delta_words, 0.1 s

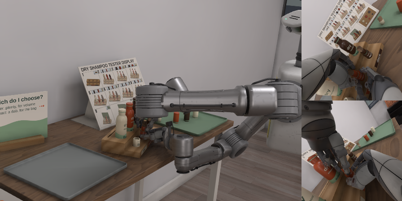R 19 616 1575, -90 26 36, 37 0 93, 11, tips 16 32 134, 17 69 135, 7 48 68, -11 46 60. L 15 580 1577, -26 96 -12, 66 9 -75, 29, tips 15 -28 135, 25 -73 136, 7 -73 135, -11 -44 71. Base. Camera 1497, 2 28 96, 100 -7 0

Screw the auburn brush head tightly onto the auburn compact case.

R right 0 tipaway 0 close 11t502516496i502486496m500500500r500500500 L right 0 tipaway 0 close 3t501497500i500502500m500502500r500500500 B500500500
